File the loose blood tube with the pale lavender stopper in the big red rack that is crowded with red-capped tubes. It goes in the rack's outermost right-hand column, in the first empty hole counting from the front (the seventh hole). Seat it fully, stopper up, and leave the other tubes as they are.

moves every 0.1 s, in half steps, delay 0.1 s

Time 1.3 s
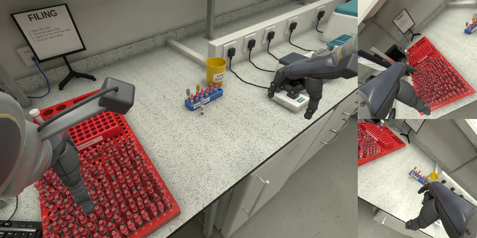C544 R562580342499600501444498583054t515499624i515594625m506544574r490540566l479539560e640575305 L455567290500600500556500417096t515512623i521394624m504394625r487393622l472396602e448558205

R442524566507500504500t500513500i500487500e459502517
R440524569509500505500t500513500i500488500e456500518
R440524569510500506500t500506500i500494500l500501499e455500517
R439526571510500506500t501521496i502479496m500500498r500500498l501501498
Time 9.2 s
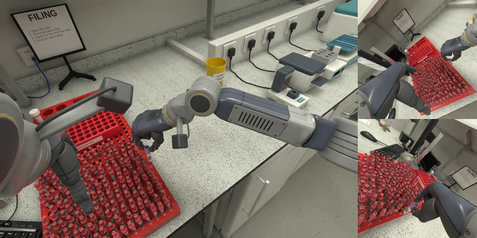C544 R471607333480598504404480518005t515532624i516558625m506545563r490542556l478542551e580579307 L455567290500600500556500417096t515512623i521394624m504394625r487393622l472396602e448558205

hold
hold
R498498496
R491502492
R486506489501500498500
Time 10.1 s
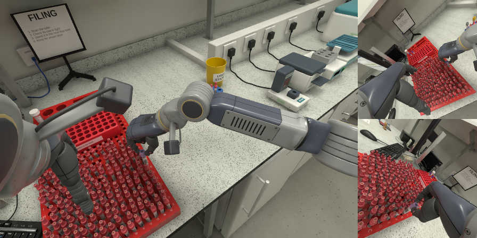C544 R467609331481598504404481518005t515532624i516558625m506545563r490542556l478542551e576579305 L455567290500600500556500417096t515512623i521394624m504394625r487393622l472396602e448558205

hold
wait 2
R502500497
R502504497
R503506495
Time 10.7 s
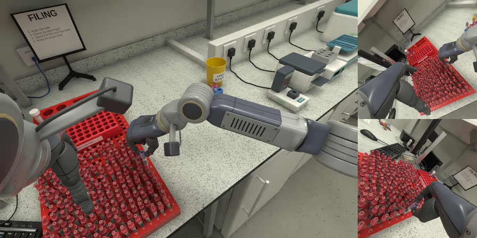C544 R467610331481598504404480518005t515532624i516558625m506545563r490542556l478542551e576579305 L455567290500600500556500417096t515512623i521394624m504394625r487393622l472396602e448558205

R502508497
R503508499
R503508499
R504508498
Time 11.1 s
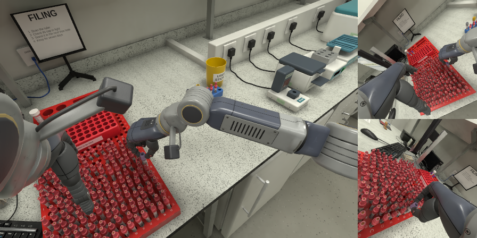C544 R467612330481598504404480518005t515532624i516558625m506545563r490542556l478542551e576580305 L455567290500600500556500417096t515512623i521394624m504394625r487393622l472396602e448558205

R504510498
R503510499
R503508499
R502508497
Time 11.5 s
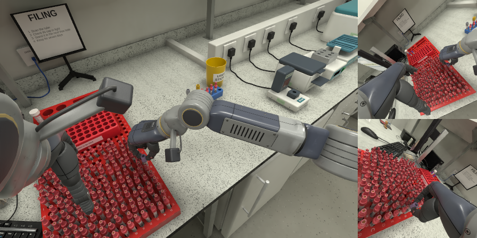C544 R467614330481598504404480518005t515532624i516558625m506545563r490542556l478542551e577582304 L455567290500600500556500417096t515512623i521394624m504394625r487393622l472396602e448558205

R504510498
R503510499
R503508499
R502506497
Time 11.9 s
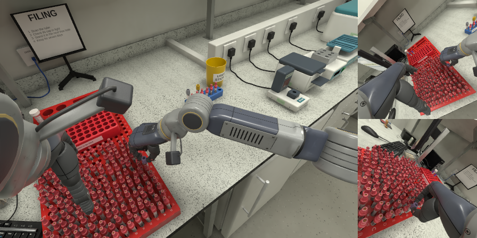C544 R467617330481598504404480518005t515532624i516558625m506545563r490542556l478542551e577583304 L455567290500600500556500417096t515512623i521394624m504394625r487393622l472396602e448558205

hold
R503502499
hold
hold
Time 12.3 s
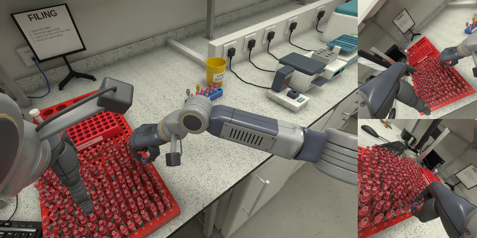C544 R467617330481598504404480518005t515532624i516558625m506545563r490542556l478542551e577583304 L455567290500600500556500417096t515512623i521394624m504394625r487393622l472396602e448558205

Rt501507498i501494498
Rt501500500i500499500
Rt500498500i500501500
Rt500497500i500502500
